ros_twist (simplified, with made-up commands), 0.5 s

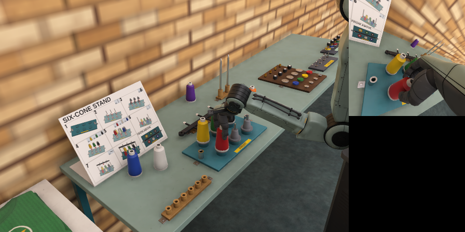R 407 219 944, 1 -2 -100, 98 -21 2, 40, tips 19 25 149, 31 83 150, 8 84 150, -14 52 67. Base. Camera -510 750 1667, 81 -29 -52, -37 -93 -7

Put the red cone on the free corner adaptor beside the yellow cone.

twist: {linear: {x: 0.000, y: 0.001, z: 0.053}, angular: {x: 0.00, y: 0.00, z: 0.00}}
gripper: {position: 0.052}
thumb: {thumb_x: 0.000, thumb_y: -0.017, thumb_z: 0.001}
index: {index_x: 0.000, index_y: 0.018, index_z: 0.000}
middle: {middle_x: 0.000, middle_y: 0.017, middle_z: 0.000}
ring: {ring_x: 0.000, ring_y: -0.002, ring_z: 0.006}
cmd_vel: {linear: {x: 0.000, y: 0.000}, angular: {z: 0.000}}
